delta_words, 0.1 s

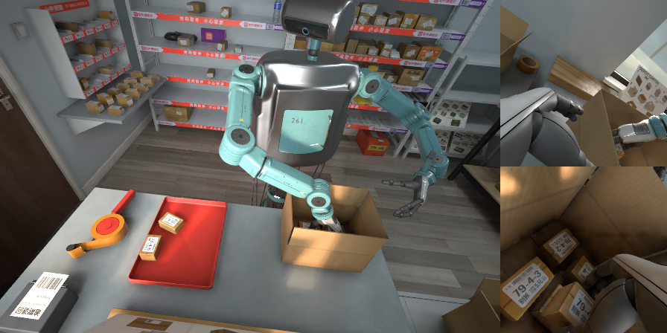R 287 705 444, -25 96 -8, 96 24 -11, 51, tips 15 12 124, 21 78 125, 4 78 126. L 529 569 529, -97 26 0, -7 -27 96, 96, tips 15 12 123, 21 -106 124, 4 -106 126. Base. Camera 797, 4 66 75, 100 -6 0

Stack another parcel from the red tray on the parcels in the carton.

R right 0 tipaway 0 open 2t500499500i500502500m500502500 L right 0t500500500i500500500m500500500 B500500500
